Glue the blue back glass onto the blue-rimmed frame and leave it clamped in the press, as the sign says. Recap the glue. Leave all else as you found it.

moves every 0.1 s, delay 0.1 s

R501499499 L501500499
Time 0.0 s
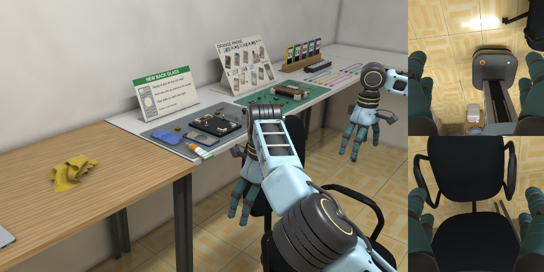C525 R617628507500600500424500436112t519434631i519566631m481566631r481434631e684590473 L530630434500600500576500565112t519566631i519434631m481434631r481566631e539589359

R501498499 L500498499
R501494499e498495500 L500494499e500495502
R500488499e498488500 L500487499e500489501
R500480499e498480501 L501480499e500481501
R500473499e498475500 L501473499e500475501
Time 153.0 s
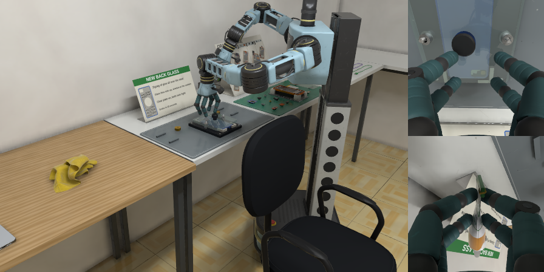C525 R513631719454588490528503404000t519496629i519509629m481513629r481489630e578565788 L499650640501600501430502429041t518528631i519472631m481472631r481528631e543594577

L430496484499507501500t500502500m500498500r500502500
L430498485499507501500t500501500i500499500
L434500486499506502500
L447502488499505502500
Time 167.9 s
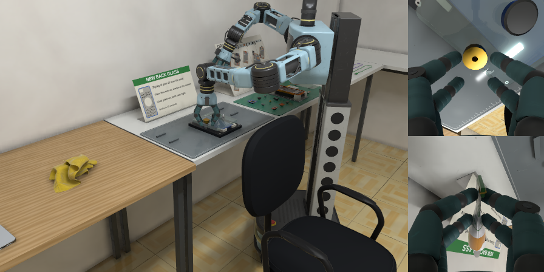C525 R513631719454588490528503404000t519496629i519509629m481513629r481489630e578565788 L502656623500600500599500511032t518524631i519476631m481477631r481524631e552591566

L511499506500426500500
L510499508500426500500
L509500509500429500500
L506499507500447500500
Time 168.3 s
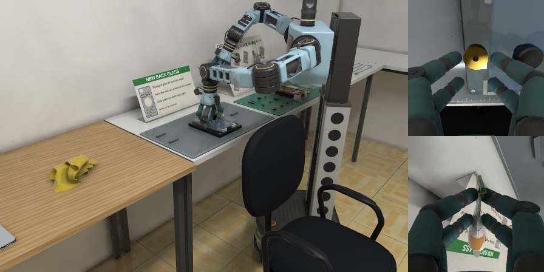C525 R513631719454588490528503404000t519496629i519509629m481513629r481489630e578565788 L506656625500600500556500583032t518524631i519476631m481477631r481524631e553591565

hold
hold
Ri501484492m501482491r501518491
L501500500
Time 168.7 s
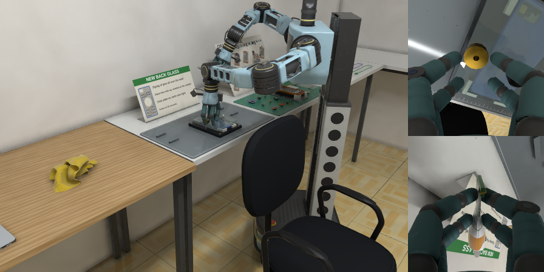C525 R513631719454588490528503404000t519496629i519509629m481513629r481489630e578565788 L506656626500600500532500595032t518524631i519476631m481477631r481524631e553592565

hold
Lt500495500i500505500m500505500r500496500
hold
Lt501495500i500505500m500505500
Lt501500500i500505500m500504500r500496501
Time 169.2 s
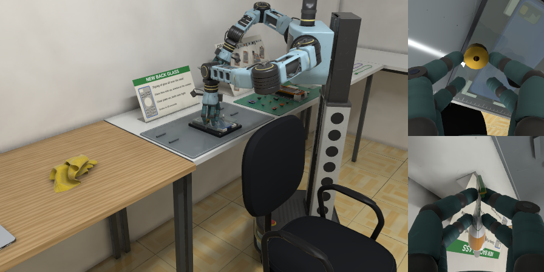C525 R513631719454588490528503404000t519496629i519509629m481513629r481489630e578565788 L506656626500600500532500595025t518521631i519479631m481480631r481521631e553592565

Lt500498499i500502499m500501499r500499500
Lt500491497i500513496m500511496r500489497
Lt500483494i500522490m500521491r500480491
Lt500481492i500527487m500524488r500476488
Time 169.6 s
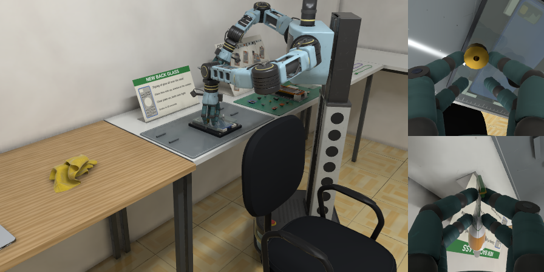C525 R513631719454588490528503404000t519496629i519509629m481513629r481489630e578565788 L506656626500600500532500595023t519520631i519481631m481484630r481517630e553592565

Lt500483493i500524489m500515493r500485493
L500499499500505500500t500484494i500523490m500509496r500491496
L500499498500513500500t500486495i500521491m500506497r500494497
L498499495500531500500t500487496i500519493m500505498r500495498
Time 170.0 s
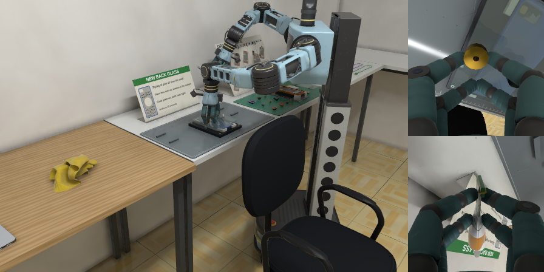C525 R513631719454588490528503404000t519496629i519509629m481513629r481489630e578565788 L506656626500600500534500594020t519518631i519482631m481495626r481507627e553592566

L496499493500547500500i500518493m500504498r500496498
L494499493500560500500t500488496i500517494m500503499r500497499
L493499493500566500500t500489496i500516494m500502499
L491499494500569500500t500490497i501515495m500501500r500498500
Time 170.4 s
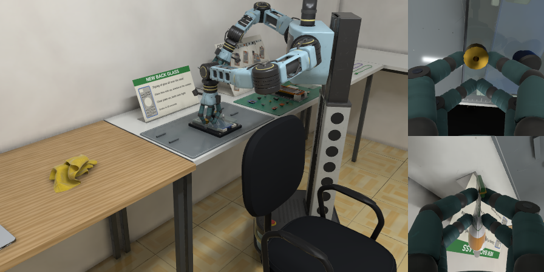C525 R513631719454588490528503404000t519496629i519509629m481513629r481489630e578565788 L505656624500600500566500575021t519519631i519482631m481495626r481507627e553592565

L490500496500570500500i501514495r500499500e496496503
L490500498500570500500i501514495m500501500e495496504
L490500501501570500500t500491498i501513496m500501500r500500499e493496506
L490500503501570500500i501512496m500499500r500501500
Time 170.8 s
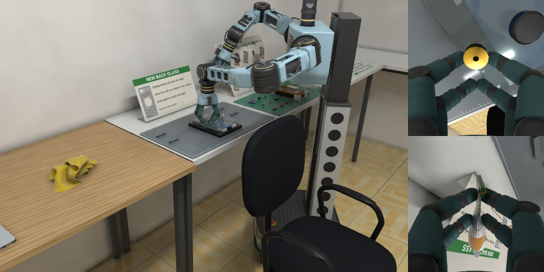C525 R513631719454588490528504404000t519496629i519509629m481513629r481489630e578565788 L502656623500600500599500512021t519519631i519481631m481494627r481508628e552591566

L491499504500567500500t500494498i501509497
Rt499510494i501484492m501482491r501518491 L494499504500550501500t500498499i500503499
Ri501484492m501482491r501518491 L498499503500530501500t500501500i500499500
Ri501484492m501481491r501518491 Lt500503500i500497500m500497500r500503500
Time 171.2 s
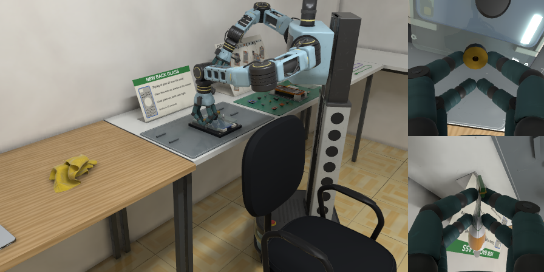C525 R513631719454588490528504404000t519496629i519509629m481513629r481489630e578565788 L499656623500600500584500446022t519519631i519480631m481493627r481509628e550590568

L501499501500505500500t500505500i500496500m500495501r500505501
Lt500506499i500495499m500488502r500511502
Lt500503500i500497500m500488503r500511503
Li500499500m500489502r500509502
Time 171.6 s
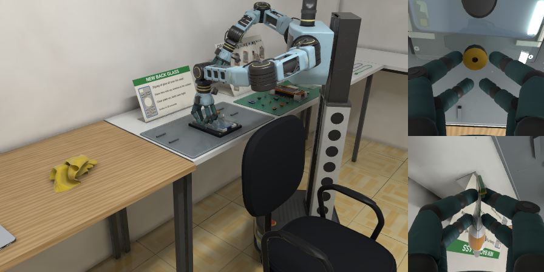C525 R513631719454588490528503404000t518496629i519509629m481513629r481489630e578565788 L499656624500600500577500437032t519524631i519476631m481488628r481514628e550590568

L501500500500497500500t500499500i500501500m500493502r500506501
L504500498500479500500t500499500r500504501
L508500497500458500500
L511499496500440500500
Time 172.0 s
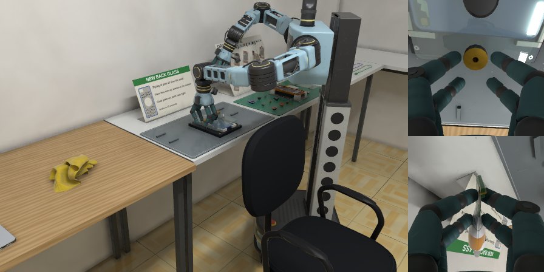C525 R513631719454588490528503404000t518496629i519509629m481513629r481489630e578565788 L499656624500600500580500440033t519524631i519475631m481478631r481523630e550590568

L512499497500431500500m500499500
L512499499500427500500
L513500502500426500500
L512500504500426500500e502500498
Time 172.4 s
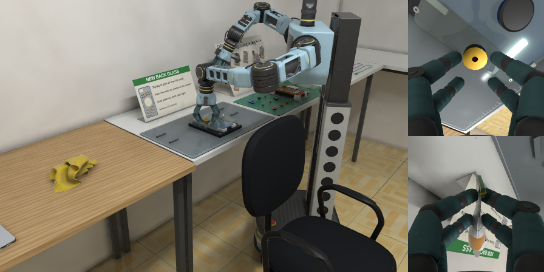C525 R513631719454588490528503404000t518496629i519509629m481513629r481489630e578565788 L502656623500600500599500511032t519524631i519476631m481476631r481524631e553591565

L511499506500426500500
L510499508500426500500
L508499509500429500500
L506499507500447500500
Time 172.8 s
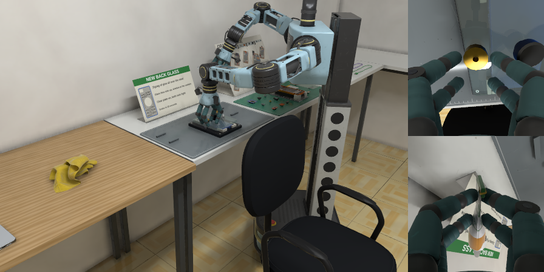C525 R513631719454588490528503404000t518496629i519509629m481513629r481489630e578565788 L505656624500600500571500571032t519524631i519476631m481476631r481524631e553591565

hold
L502500502500486500500
hold
Rt500510496i501484492m501481491
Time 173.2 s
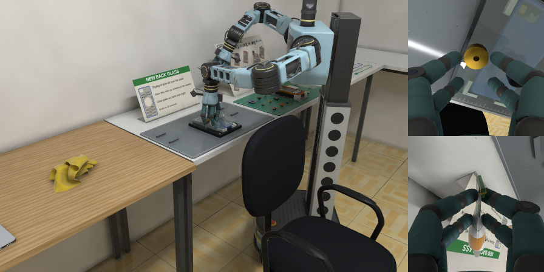C525 R513631719454588490528503404000t518496629i519509629m481513629r481489630e578565788 L506656626500600500532500595032t519524631i519476631m481476631r481524631e553592566

hold
L501499500t500495500i500505500m500505500r500495500
hold
Lt500495500i500505500r500495500
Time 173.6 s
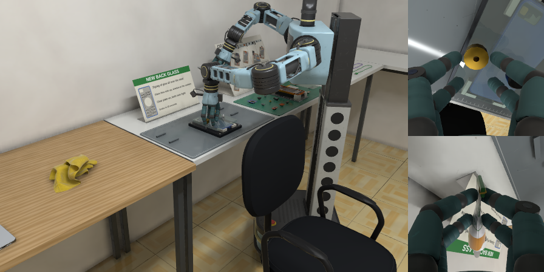C525 R513631719454588490528503404000t518496629i519509629m481513629r481489630e578565788 L506656626500600500531500595030t519523631i519477631m481477631r481523631e553592566

Lt500496500i500505500m500504500r500496500
Lt500492497i500513496m500512496r500488496
Lt500484493i500525489m500523489r500477489
L501500500500501500500t500482491i500528486m500524487r500475487
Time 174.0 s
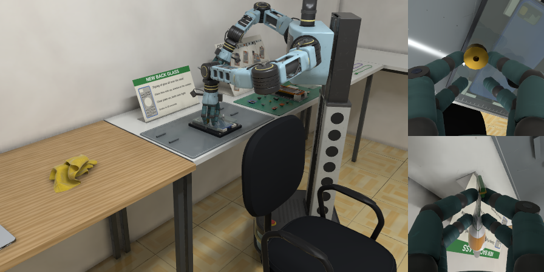C525 R513631719454588490528503404000t518496629i519509629m481513629r481489630e578565788 L506656626500600500531500595022t519519631i519481631m481487629r481513629e553592566

L501499499500506500500t500485494i500524489m500513493r500487493
L500499498500514500500t500487495i500521491m500507497r500493497
L499499495500531500500t500488496i500520492m500506498r500494498
L497499493500547500500i500519492m500505498r500495498
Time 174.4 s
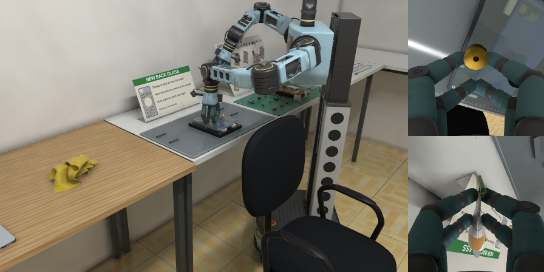C525 R513631719454588490528503404000t518496629i519509629m481513629r481489630e578565788 L506656626500600500536500593020t519518630i519482631m481494626r481506626e553592566

L495499492500560500500t500489496
L493499493500566500500i500518493m500504498r500496498
L491499494500569500500t500490496i500517493e497495502
L491499496500570500500m500503498r500497498
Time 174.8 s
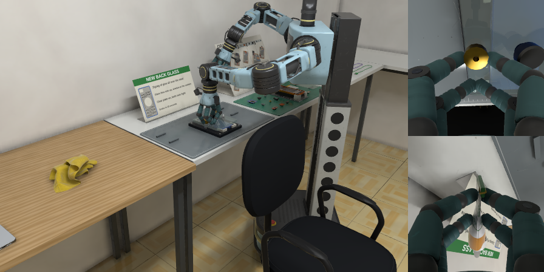C525 R513631719454588490528503404000t518496629i519509629m481513629r481489630e578565788 L504656623500600500584500555021t519518630i519481631m481494626r481506627e553592565

L490499498500570500500t500490497i500516494m500503499
L490499501500570500500i500517493
L490499503500570500500t500489496i500518492m500505498r500495498
L491499504501567500500t500492497i500514494m500504498r500496498
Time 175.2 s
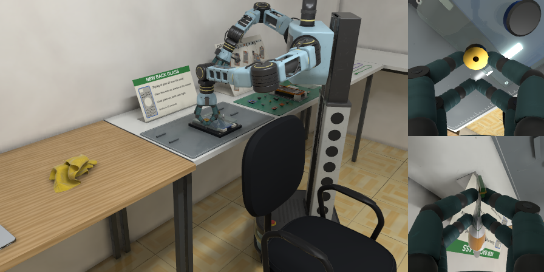C525 R513631719454588490528503404000t518496629i519509629m481513629r481489630e578565788 L501656623500600500599500485021t519518630i519481631m481493627r481506626e551591567

L494499504501550500500t500497499i500505498m500501499r500499499
L498498503500530500500t500501500i500499500m500499500r500501500
L500498502500514501500t500504500i500497500m500496500r500503500
Lt500505500i500496500m500495500r500504500
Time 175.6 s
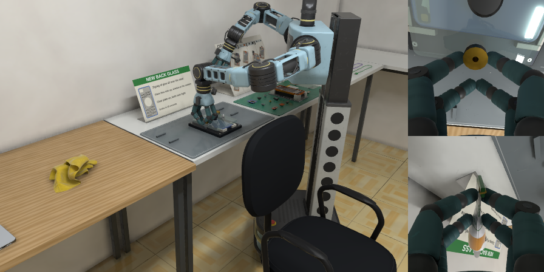C525 R513631719454588490528503404000t518496629i519509629m481513629r481489630e578565788 L499656624501600500580500440023t519519630i519480631m481493627r481507626e550591568

hold
Lt500501500i500499500m500493502r500507502
Lm500491503r500510503
Rt501510494 L501500500500496500500t500500501m500491503r500510503
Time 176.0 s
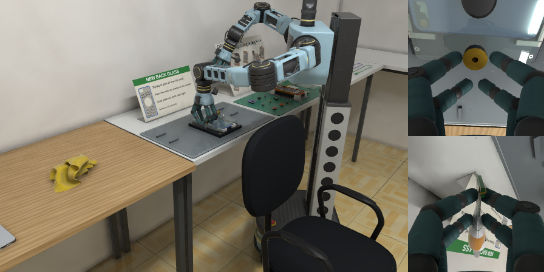C525 R513631719454588490528503404000t518496629i519509629m481513629r481489630e578565788 L499656624500600500577500436031t519523630i519476631m481486627r481513627e550591568

L504500498500478500500t500501501m500492503r500508503
L507500497500457500500r500506502
L511499496500440500500i500499500
L512499497500431500500m500498501e505500495
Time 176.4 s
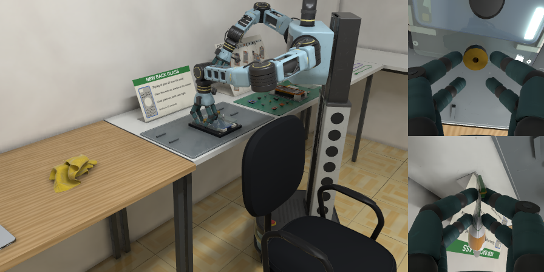C525 R513631719454588490528503404000t519496629i519509629m481513629r481489630e578565788 L499656623500600500590500457031t519524631i519476631m481478631r481522631e551591567

L513499499500428500500e505499495
L513500502500427500500m500499500e503499497
L512500504500426500500
L511500506500426500500
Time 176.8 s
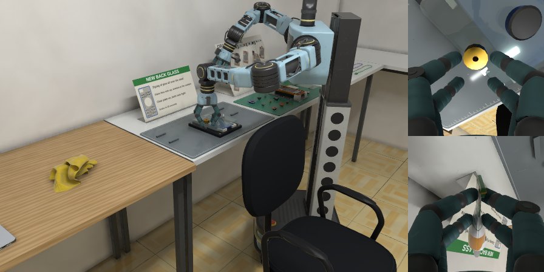C525 R513631719454588490528503404000t519496629i519509629m481513629r481489630e578565788 L503656623500600500598500520032t519524631i519476631m481477631r481523631e552591566

L510499507500426500500
L508499509500429500500
L506499507500447500500
hold
